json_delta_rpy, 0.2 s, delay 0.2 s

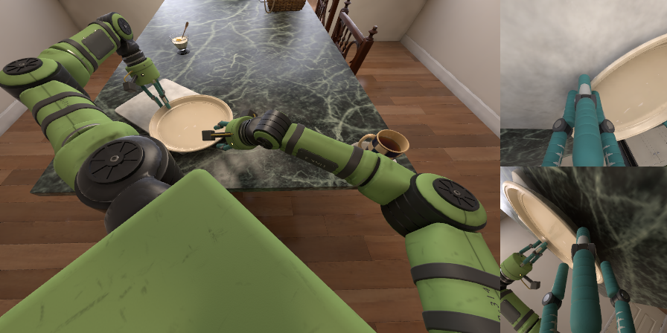R 296 355 48, -4 76 -65, 4 -65 -76, 52. L 258 641 33, 4 -29 -96, 92 -37 15, 18. Camera 99 47 453, 37 36 -86, 69 -72 0

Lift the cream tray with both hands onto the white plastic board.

{"right": {"position": {"x": 1.9, "y": -14.3, "z": 28.0}, "rotation": {"roll": 0.1, "pitch": -0.1, "yaw": -0.1}, "grip": 0.78}, "left": {"position": {"x": -18.3, "y": 17.8, "z": -0.6}, "rotation": {"roll": 0.2, "pitch": 0.0, "yaw": 7.5}, "grip": 0.00}}
